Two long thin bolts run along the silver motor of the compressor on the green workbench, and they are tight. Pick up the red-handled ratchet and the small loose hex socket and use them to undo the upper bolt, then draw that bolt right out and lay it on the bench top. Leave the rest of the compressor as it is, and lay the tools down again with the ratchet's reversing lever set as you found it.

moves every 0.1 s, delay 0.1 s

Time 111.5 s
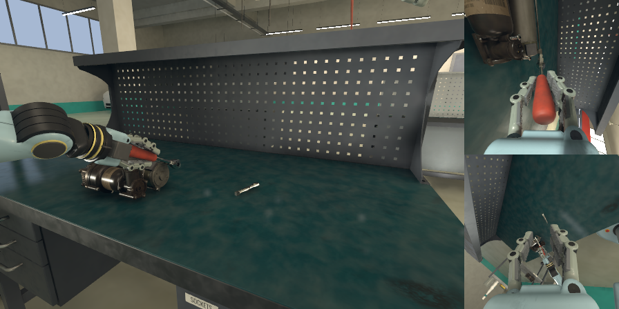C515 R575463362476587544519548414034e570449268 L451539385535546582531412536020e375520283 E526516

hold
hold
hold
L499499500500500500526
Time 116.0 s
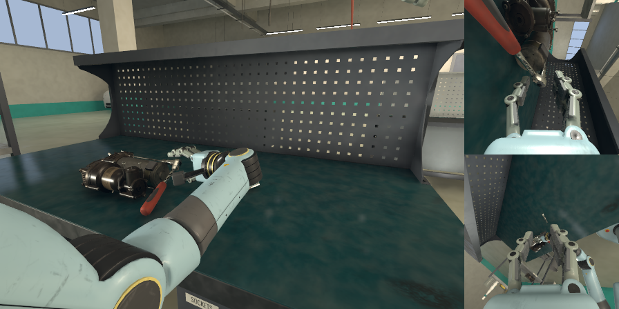C516 R575463361476587543519548414034e570449268 L463550401426517566487401511046e470548292 E526516

R500507500e502515504 Le501508501
R500512500e502523506 Le501513501
R500515500e503527507 L500498500e501516502
R500517499e503530507 Le502518503
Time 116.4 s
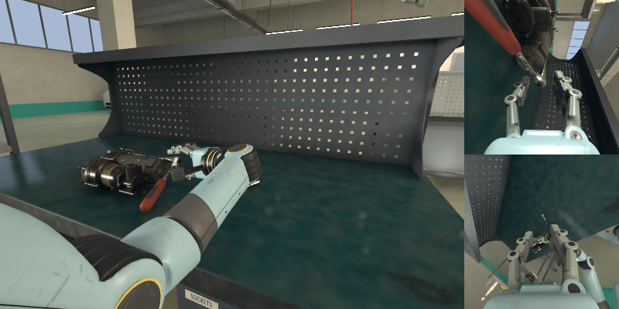C516 R572463365476587543519548414034e568454273 L460546403426517565487401511046e467549295 E526516

R500517499e503530507 Le502518503
R499517499e502528507 Le502518503
R499515499e502525506 L500500500e502516503
R500512499e502520504 Le502513503
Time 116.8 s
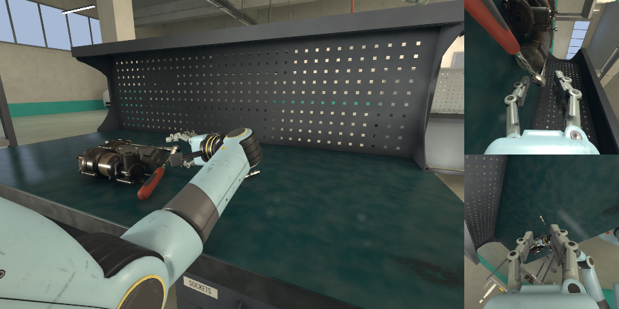C516 R574466362477587544518548414034e570462273 L463541402427517567487401511046e470552295 E526516

R500507498
Re501507502 L499499499e501505501
hold
hold
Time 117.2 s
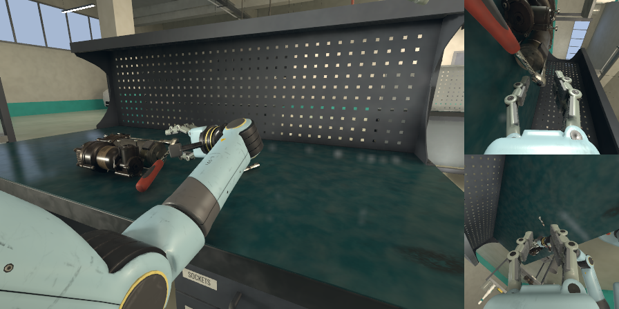C516 R573465366476587543520548415034e572462278 L461537404426517565487401511046e470550297 E526516

hold
hold
L502502503502494502500
L504503507504488504500
